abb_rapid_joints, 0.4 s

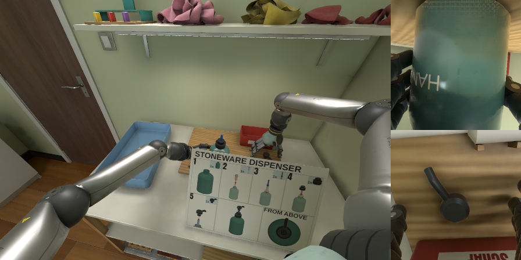R joints 109 64 -129 73 -72 14 40, 510 -574 42, -2 -1 -100, 52 85 -2, 118, tips 0 -68 148, 23 74 146, 0 68 149, -23 74 146. L joints 67 1 -83 65 -32 14 -35, 550 -305 88, -3 -90 -43, 100 -3 -1, 87, tips 0 55 145, 23 -50 146, 0 -50 147, -23 -49 146. Torso joints 665. Base. Head -20 38. Camera 137 -33 624, 74 -27 -62, -34 -94 0
T_ROB_R: MoveAbsJ [108.6,64.2,-129.2,73.0,-72.0,13.7,39.7], vmax, fine, tool0;
T_ROB_R: g_MoveTo 118.4;
T_ROB_R: Set_thumb [0.0,-68.2,147.7];
T_ROB_R: Set_index [23.0,74.4,146.4];
T_ROB_R: Set_middle [0.0,67.9,149.0];
T_ROB_R: Set_ring [-23.0,74.4,146.4];
T_ROB_L: MoveAbsJ [66.7,0.8,-82.9,65.0,-32.1,13.9,-35.2], vmax, fine, tool0;
T_ROB_L: g_MoveTo 87.3;
T_ROB_L: Set_thumb [0.0,55.3,145.0];
T_ROB_L: Set_index [23.0,-50.2,146.5];
T_ROB_L: Set_middle [0.0,-49.7,146.6];
T_ROB_L: Set_ring [-23.0,-49.1,146.4];
Set_torso [664.7];
Set_base [0.0,0.0,0.0];
Set_head [-20.1,37.8];

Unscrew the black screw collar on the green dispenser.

T_ROB_R: MoveAbsJ [111.0,65.9,-128.1,75.7,-74.1,12.0,42.2], vmax, fine, tool0;
T_ROB_R: g_MoveTo 123.7;
T_ROB_R: Set_thumb [0.0,-70.4,145.3];
T_ROB_R: Set_index [23.0,68.8,146.4];
T_ROB_R: Set_middle [0.0,68.0,146.5];
T_ROB_R: Set_ring [-23.0,68.8,146.4];
T_ROB_L: MoveAbsJ [66.7,1.0,-82.9,65.3,-32.1,13.8,-35.1], vmax, fine, tool0;
T_ROB_L: g_MoveTo 72.2;
T_ROB_L: Set_thumb [0.0,28.8,143.6];
T_ROB_L: Set_index [23.0,-34.4,145.8];
T_ROB_L: Set_middle [0.0,-34.9,145.8];
T_ROB_L: Set_ring [-23.0,-35.2,145.9];
Set_base [0.0,-0.1,0.0];
Set_head [-19.9,37.9];
